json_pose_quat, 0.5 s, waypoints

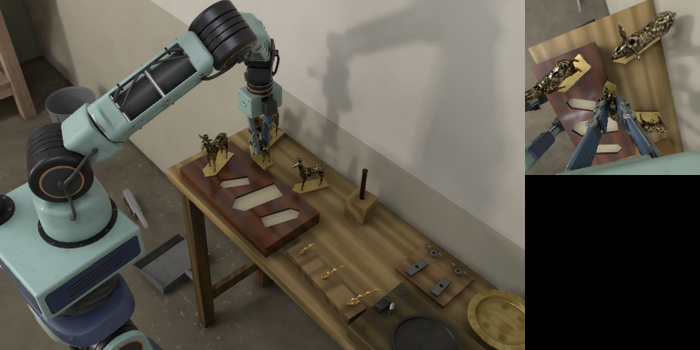R 570 31 120, 1 -1 -100, 98 -18 1, 19. Base. Camera -243 -759 1081, 52 50 -69, 69 -72 0
{"arm": {"position": [0.570, 0.031, 0.120], "rotation": [0.005, 0.768, 0.640, 0.001], "gripper": 0.019}, "base": [0.000, 0.000, 0.000]}

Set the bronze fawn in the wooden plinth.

{"arm": {"position": [0.511, 0.038, 0.124], "rotation": [0.002, 0.485, 0.875, 0.001], "gripper": 0.000}}
